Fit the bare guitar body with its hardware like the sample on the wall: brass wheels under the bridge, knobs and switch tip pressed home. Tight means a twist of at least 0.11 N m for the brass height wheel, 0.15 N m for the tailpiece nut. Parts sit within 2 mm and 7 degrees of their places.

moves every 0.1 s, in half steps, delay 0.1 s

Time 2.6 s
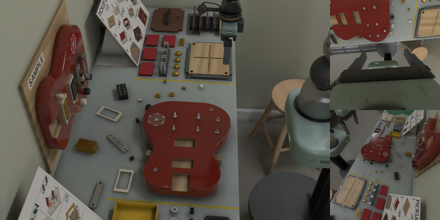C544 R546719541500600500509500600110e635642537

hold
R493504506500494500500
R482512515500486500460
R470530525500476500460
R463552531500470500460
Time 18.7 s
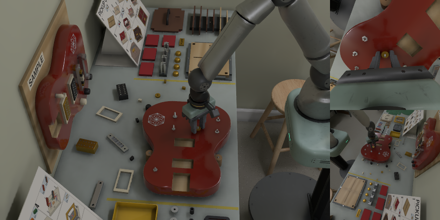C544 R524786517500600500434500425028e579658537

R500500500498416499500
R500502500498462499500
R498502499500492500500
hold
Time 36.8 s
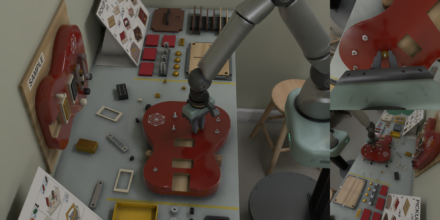C544 R524786516500600500411500455020e580658531

R500502500500610500500
R500502500500610500500
R500502500500608500500
R500502500500608500500
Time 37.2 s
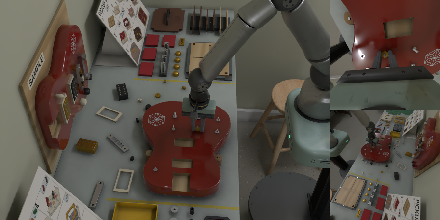C544 R524786516500600500407500537020e581657525

R500502500500610500500e504504459
R500502500501610498500
R500502500503608499500
R500502500502608501500
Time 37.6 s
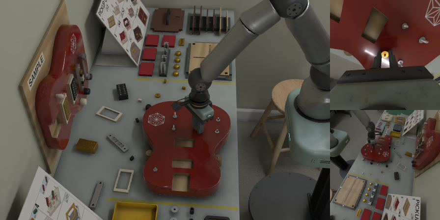C544 R524786516500600500465500594020e582658516

R500502500500608500500
R500502500500608500500
R500502500502608501500
R500502500502608501500
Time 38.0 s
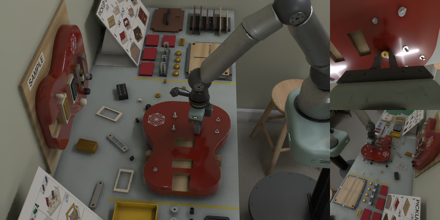C544 R524786516500600500546500589020e584660509

R500500500500608500500e505514457
R500500500500608500500
R500500500502608501500
R499500502500608500500
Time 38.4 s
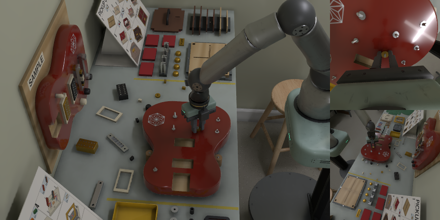C544 R524786516500600500597500525020e585662500

R500500500500608500500
R500500500502608501500
R500500500500608500500
R500500500500610500500e505528451
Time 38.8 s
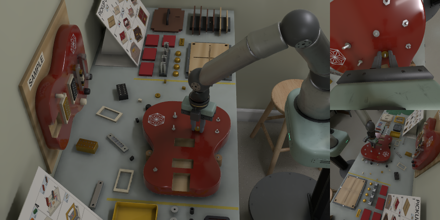C544 R524786516500600500584500445020e586666491

R500500500503610499500
R500500500503608499500
R500500500500608500500
R500500500500600500500
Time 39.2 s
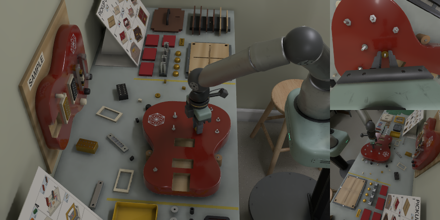C544 R524786516500600500515500401020e587673481

R500500500500564500500
hold
hold
hold
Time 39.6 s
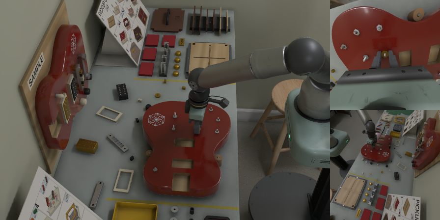C544 R524786516500600500477500403021e587675478

R500500500500502500510
R500500500500502500507
hold
hold
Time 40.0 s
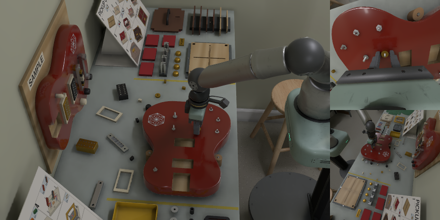C544 R524786516500600500477500403028e587675478

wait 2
R500470500
R499444504500492500500
R487456525500460500500e501478526
R469482548500426500506
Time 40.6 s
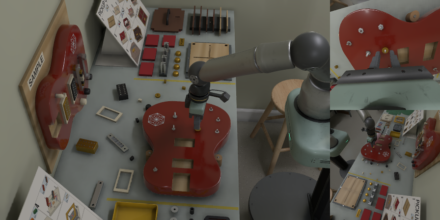C544 R523778519500600500490500401028e590671481

R463500561500410500500
R464508563500404500500
R462512563500402500500
R463512561500402500500
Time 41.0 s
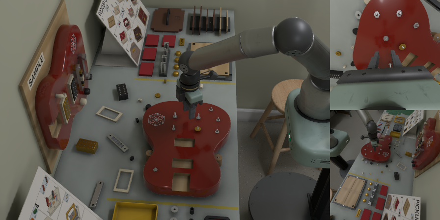C544 R514779532500600500558500419034e579669496

R463510561500404500500
R462512563500404500500
R462512563499402502500e460510562
R463512561499402502500
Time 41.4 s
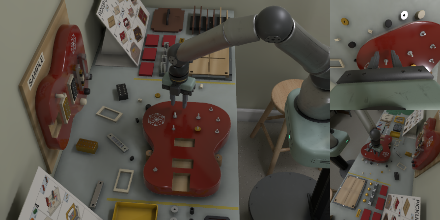C544 R505782546500600500598500480034e570670510

R463512561500402500500
R462512563500402500500
R464512563500402500500
R462512563500402500500
